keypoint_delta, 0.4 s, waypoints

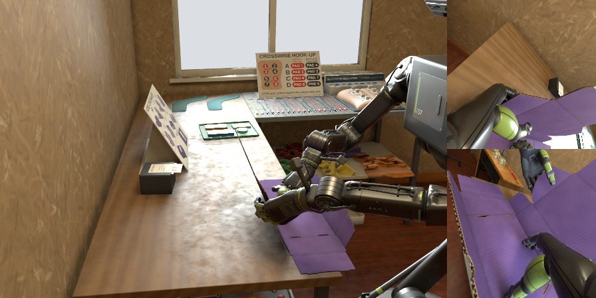R 224 672 1226, -4 100 -2, -74 -4 -67, 96, tips 16 -13 123, 21 106 124, 4 105 126, -13 107 122, -28 104 102. L 110 542 1061, -19 19 96, 78 -56 27, 37, tips 15 -21 125, 21 -73 125, 4 -73 125, -13 -72 121, -27 -74 109. Base. Camera 1447, -1 36 93, 100 2 0

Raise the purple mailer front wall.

R497514500502496499512505510t500509503i500500499m498508500r500500499l501500500 L463534496448487493490510490t501500499i500500500m500500500r500500500l499500500 B500500500
